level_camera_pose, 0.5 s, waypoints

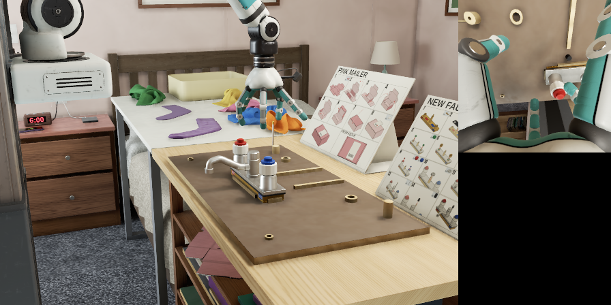R 93 298 1472, 0 100 0, -67 0 -74, 113, tips 0 -68 147, 112 -36 130, 37 51 147, -37 51 147, -113 -37 129. Base. Camera 457, -1 26 97, 100 2 0
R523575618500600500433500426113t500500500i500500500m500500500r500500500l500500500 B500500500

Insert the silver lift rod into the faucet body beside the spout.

R531577648500600499445499416077t500515500i501500500m487483500r513483500l501500501 B500501500
